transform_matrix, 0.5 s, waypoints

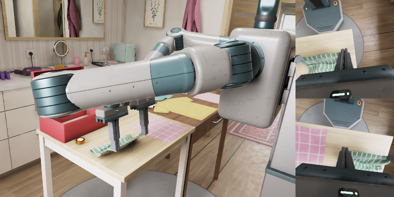R 447 69 73, -15 0 -99, 0 100 0, 2. L 449 260 73, -15 0 -99, 1 100 0, 2. Base. Camera -111 859 534, 55 -78 -30, -80 -59 7
right matrix: -0.989 0.001 -0.151 0.447 0.001 1.000 0.002 0.069 0.151 0.002 -0.989 0.073; gripper: 0.002
left matrix: -0.989 0.008 -0.149 0.449 0.008 1.000 0.001 0.260 0.149 0.000 -0.989 0.073; gripper: 0.002
base: 0.000 0.000 0.000

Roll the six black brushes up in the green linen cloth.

right matrix: -0.960 0.002 -0.278 0.484 0.000 1.000 0.004 0.068 0.278 0.004 -0.960 0.099; gripper: 0.000
left matrix: -0.961 0.007 -0.275 0.486 0.005 1.000 0.006 0.260 0.275 0.005 -0.961 0.099; gripper: 0.000
